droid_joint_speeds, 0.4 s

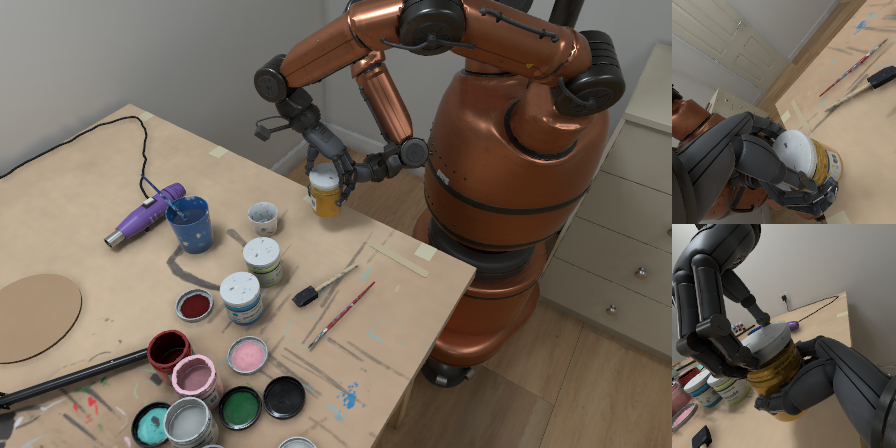R joints -2 89 22 111 3 -96 39, 485 114 89, 66 71 -24, 73 -68 0, 57, tips 14 4 104, 17 73 106, 3 75 105, -11 75 102. L joints -10 62 5 72 146 -90 -6, 482 118 145, 0 0 -100, 78 -63 0, 66, tips 13 3 105, 17 -74 106, 3 -76 106, -10 -72 102. Torso joints 148. Camera 599 828 784, -13 -67 -74, -98 19 0

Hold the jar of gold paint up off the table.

[0.00, 0.00, 0.00, 0.00, 0.00, 0.00, 0.00, 0.47, 0.000, 0.000, 0.000, 0.000, 0.000, 0.000, 0.000, 0.000, 0.000, 0.000, 0.000, 0.000, 0.00, -0.21, 0.02, 0.26, -0.17, 0.05, -0.20, 0.37, -0.002, 0.003, 0.000, 0.000, 0.000, 0.000, 0.001, -0.005, 0.003, 0.000, 0.000, 0.000, 0.000]
